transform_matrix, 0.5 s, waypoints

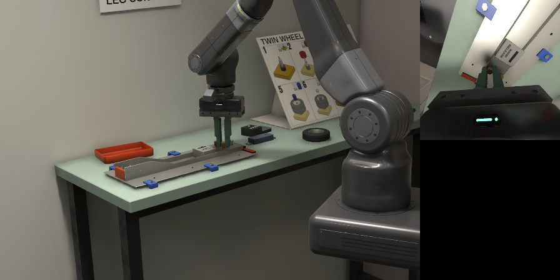R 506 -166 40, 0 0 -100, 98 20 0, 11. Camera -296 1410 535, 45 -85 -27, -89 -46 -5
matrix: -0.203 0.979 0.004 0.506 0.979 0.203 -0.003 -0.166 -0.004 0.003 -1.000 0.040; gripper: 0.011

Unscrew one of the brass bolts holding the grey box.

matrix: -0.901 0.434 0.004 0.506 0.434 0.901 0.002 -0.165 -0.003 0.003 -1.000 0.041; gripper: 0.000
